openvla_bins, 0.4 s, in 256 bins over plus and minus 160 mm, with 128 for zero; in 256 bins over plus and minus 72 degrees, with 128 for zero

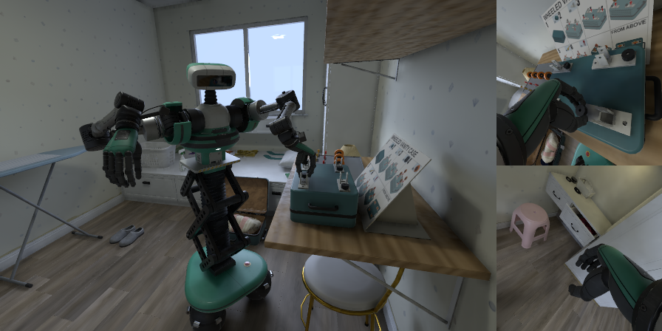R -314 36 655, 5 95 30, 7 30 -95, 42, tips 15 18 125, 21 75 125, 4 76 125, -12 76 122, -28 78 109. L 222 32 927, 3 95 31, -91 16 -39, 19, tips 14 -27 125, 24 -60 126, 6 -63 126, -10 -43 56, -22 -42 51. Base. Camera 1336, -4 -95 -30

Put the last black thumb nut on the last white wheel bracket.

128 128 128 128 128 128 112 128 128 128 128 128 128 128 128 128 128 128 128 128 128 128 128 128 128 128 128 128 89 129 134 128 128 119 128 128 121 128 128 128 131 127 127 129 128 128 128
